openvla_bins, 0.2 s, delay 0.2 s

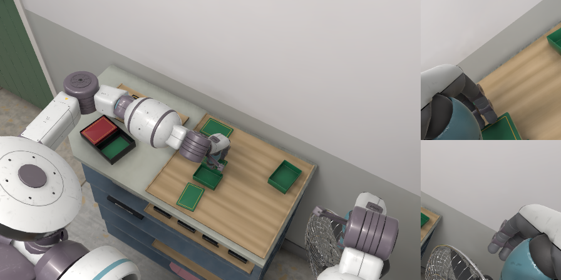R 344 215 1025, -3 58 82, 61 -64 47, 76, tips 22 10 153, 30 107 155, 6 106 155. L 23 75 1559, -5 55 83, -55 68 -49, 36, tips 22 -31 152, 30 -86 154, 6 -89 154. Base. Camera 2267, 3 -58 -81

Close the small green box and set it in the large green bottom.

128 128 128 128 128 128 163 128 128 128 128 128 128 128 128 128 121 133 125 128 127 126 45 128 128 128 128 128 128 128 128 128 128 128 128
